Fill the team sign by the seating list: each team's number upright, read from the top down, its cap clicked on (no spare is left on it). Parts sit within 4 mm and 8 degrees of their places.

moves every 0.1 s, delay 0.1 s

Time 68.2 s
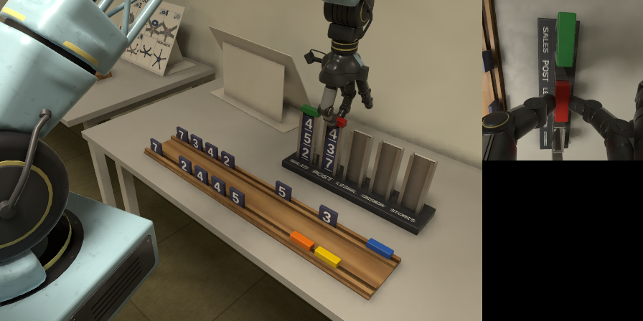C534 R560620479505600507569491572012t500480675i530605672m500516677r470606672e498480404

hold
Rt500512495i500502499m500482492
Rt500501500i500501500m500499500r500501500
Rt500499500m500501500
hold
Rt500500499m500500499r500500501
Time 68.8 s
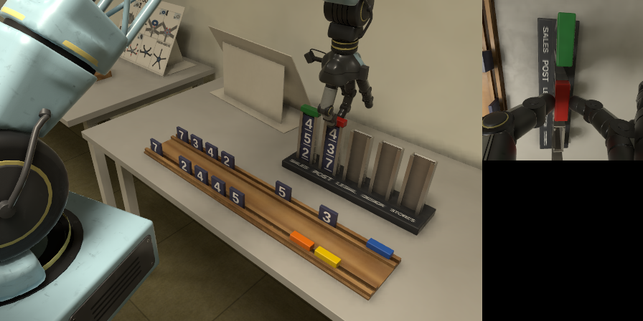C534 R560619479506600507569491572017t500478676i530605672m500518678r470606672e498480404

Rt500499499i500501499m500501499r500500501
Rt500496500i500503498m500505500r500502499
Rt500491500i500512492m500510500r500511492
Rt500492500i500510493m500508501r500514490
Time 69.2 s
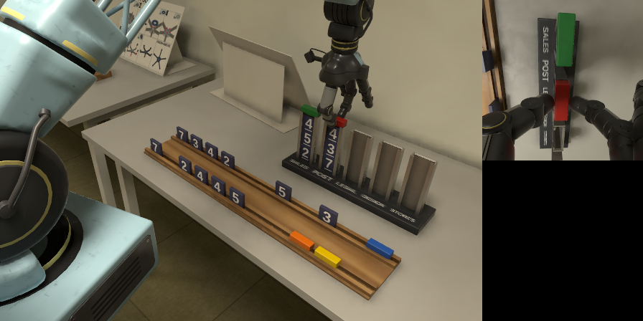C534 R560619479506600507569491572022t500476675i530604673m500521677r470606671e498480404

Rt500496500i500514489r500513490
Ri500509493r500509492
Ri500509493r500506495
Rr500505496
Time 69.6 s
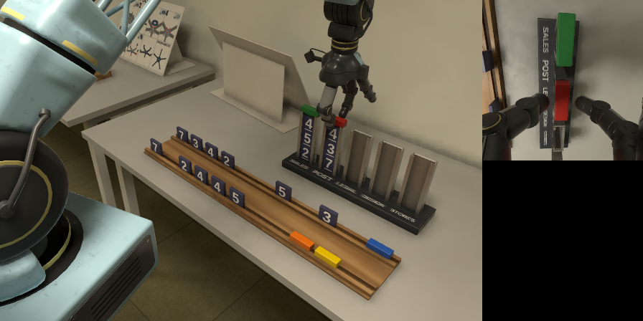C534 R560619479506600507569491572034t500470676i530614666m500527678r470619662e498480404

hold
Ri500505496r500503497
Ri500505496
R500497500i500505496
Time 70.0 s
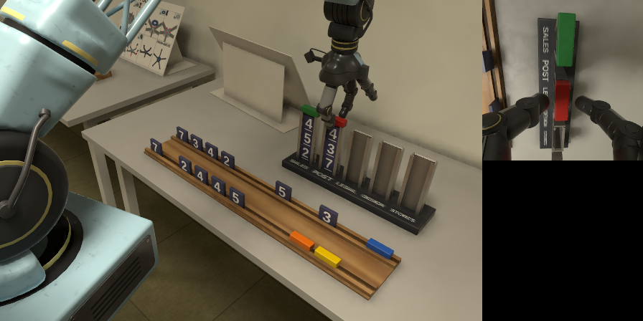C534 R560619479506600507569491572034t500470676i530618663m500527678r470624658e498480404

R500491500i500505495
R495486495i500504496
R486483487i500504496
R475485477501500499500t500503500i500504496m500497500
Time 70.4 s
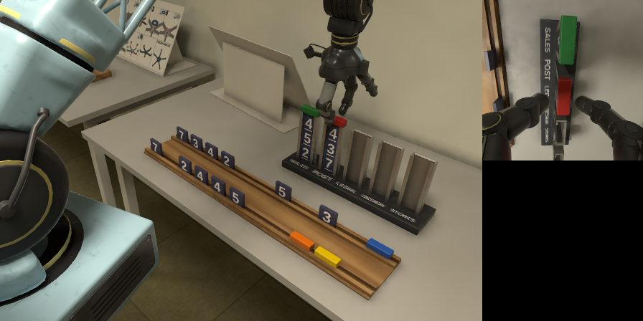C534 R558615478506600507569491572034t500470676i530620661m500527678r470624657e497477402

R466492470t500504500m500495500
R461501466t500504500m500495500
R460509466500500500500t500504500
R462519469t500505499i500504497m500492498r500498501
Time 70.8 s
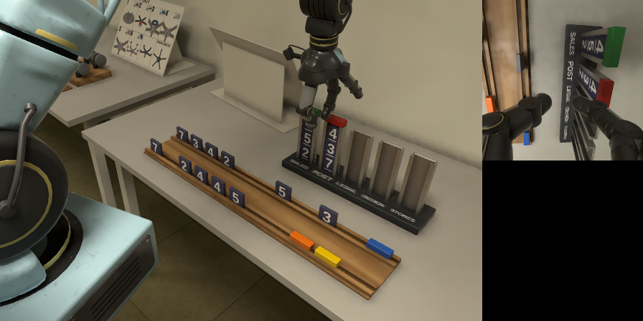C534 R544613465507599508569489572026t500474675i530620661m500523678r470624657e488465394

R466528472500500500500t500500501i500505495m500499500r500501500
R472537478t500501500m500497499r500501500
R477543484500500500500m500503501
R484545491t500501500
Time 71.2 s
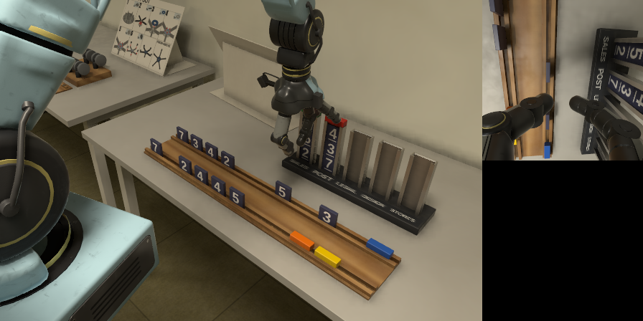C534 R530626454507599509569488572020t500475676i530624658m500519677r470626656e484463393

R491544497
R496536500r500502498
R498525502
R499514502
